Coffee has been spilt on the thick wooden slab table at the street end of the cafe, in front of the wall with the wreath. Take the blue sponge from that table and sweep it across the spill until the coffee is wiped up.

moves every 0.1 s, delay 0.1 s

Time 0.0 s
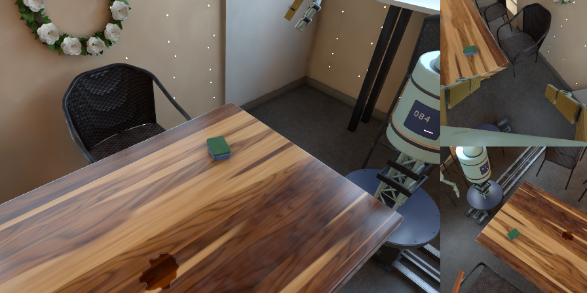C541 R575607562448584487495512599176e660430537

hold
R498501497
R496503493500499501497
R491507483500498502500
R485510474500497502497
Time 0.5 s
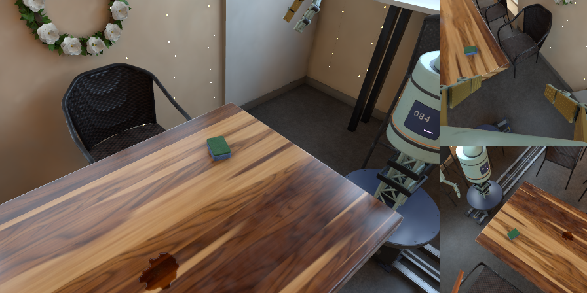C541 R574608560447584487494512599173e659430537

R479514464501496503500
R476517459501496504497
R474518456500496505500
R474518455500495505497
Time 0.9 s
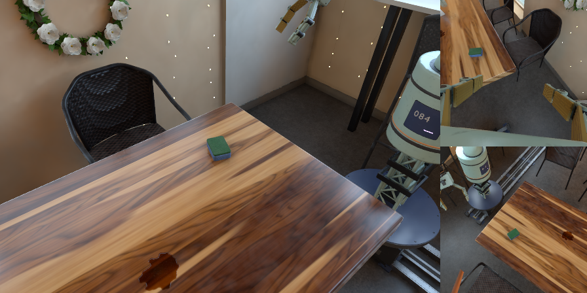C541 R565614544445582486489510599167e649434534

R473517455500494506500
R474517454499494506497
R474518455499495506500
R474518455499495505497
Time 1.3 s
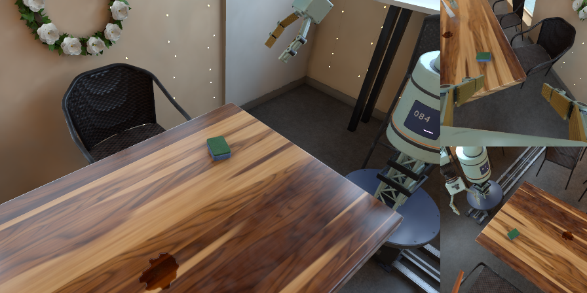C541 R553622525441578482481508598161e633440528

R474518455500495505500
R474517455500495506497
R473518455499494506500
R473518455499494506500
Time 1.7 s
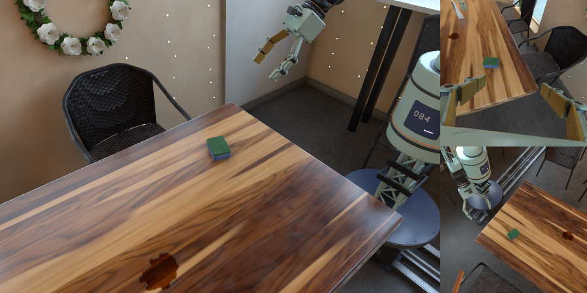C541 R542629505437575479474505596155e616448519

R474518455499495505500
R474517454500495505500
R473517455500495506500
R474518454499495506497
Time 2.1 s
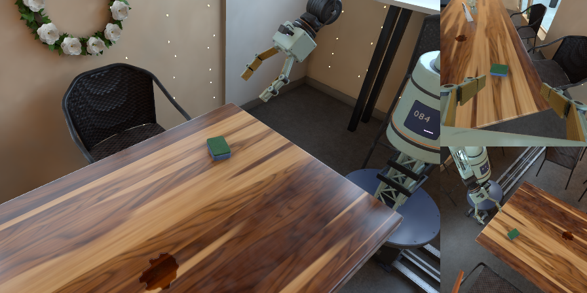C541 R531637486434571474466503594155e602459507

R476517457499495505500
R478515462500495504500
R483510472500496504500
R489507482
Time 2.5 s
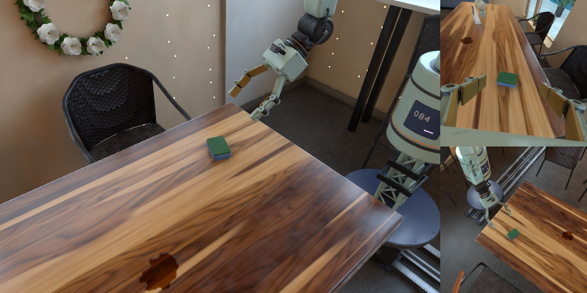C541 R521644469432567470460500592152e591469495

R494503491499499502500
hold
hold
hold
